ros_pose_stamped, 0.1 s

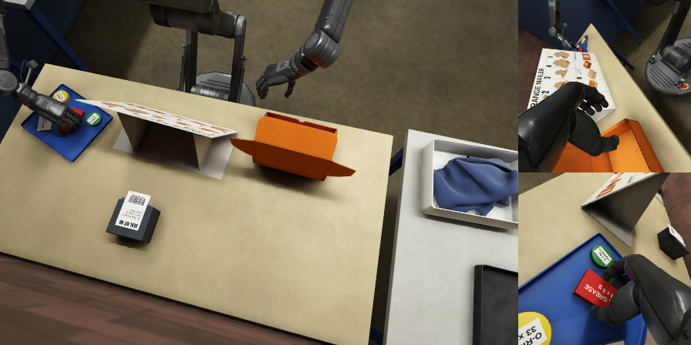R 467 -306 819, 0 0 -100, 10 99 0, 44, tips 16 18 125, 21 76 125, 4 76 125, -13 76 122, -27 74 110. L 292 429 993, 17 0 -99, 0 100 0, 52, tips 15 -14 124, 21 -80 125, 4 -81 125, -12 -81 121, -27 -83 109. Base. Camera 829 525 1818, -31 -10 -95, -24 97 -2
right_pose: {position: {x: 0.4675, y: -0.3059, z: 0.8187}, orientation: {x: 0.050, y: 0.999, z: 0.000, w: 0.001}}
right_gripper: {position: 0.0439}
right_thumb: {thumb_x: 0.0162, thumb_y: 0.0176, thumb_z: 0.1246}
right_index: {index_x: 0.0209, index_y: 0.0764, index_z: 0.1255}
right_middle: {middle_x: 0.0038, middle_y: 0.0765, middle_z: 0.1254}
right_ring: {ring_x: -0.0126, ring_y: 0.0759, ring_z: 0.1217}
right_little: {little_x: -0.0271, little_y: 0.0744, little_z: 0.1095}
left_pose: {position: {x: 0.2920, y: 0.4293, z: 0.9925}, orientation: {x: -0.001, y: 0.996, z: 0.000, w: 0.086}}
left_gripper: {position: 0.0520}
left_thumb: {thumb_x: 0.0153, thumb_y: -0.0136, thumb_z: 0.1239}
left_index: {index_x: 0.0214, index_y: -0.0803, index_z: 0.1255}
left_middle: {middle_x: 0.0045, middle_y: -0.0809, middle_z: 0.1253}
left_ring: {ring_x: -0.0123, ring_y: -0.0810, ring_z: 0.1213}
left_little: {little_x: -0.0270, little_y: -0.0833, little_z: 0.1090}
base: {forward: 0.0000, left: 0.0000, turn_left: 0.000}

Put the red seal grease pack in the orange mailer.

right_pose: {position: {x: 0.4666, y: -0.3063, z: 0.8302}, orientation: {x: 0.050, y: 0.999, z: -0.002, w: 0.000}}
right_gripper: {position: 0.0280}
right_thumb: {thumb_x: 0.0188, thumb_y: 0.0598, thumb_z: 0.1085}
right_index: {index_x: 0.0205, index_y: 0.0533, index_z: 0.1192}
right_middle: {middle_x: 0.0043, middle_y: 0.0641, middle_z: 0.1216}
right_ring: {ring_x: -0.0119, ring_y: 0.0702, ring_z: 0.1209}
right_little: {little_x: -0.0271, little_y: 0.0732, little_z: 0.1095}
left_pose: {position: {x: 0.2923, y: 0.4289, z: 0.9926}, orientation: {x: -0.001, y: 0.996, z: 0.000, w: 0.086}}
left_gripper: {position: 0.0518}
left_thumb: {thumb_x: 0.0155, thumb_y: -0.0135, thumb_z: 0.1239}
left_index: {index_x: 0.0210, index_y: -0.0795, index_z: 0.1249}
left_ring: {ring_x: -0.0123, ring_y: -0.0815, ring_z: 0.1213}
left_little: {little_x: -0.0272, little_y: -0.0842, little_z: 0.1091}
base: {forward: 0.0000, left: 0.0001, turn_left: 0.000}
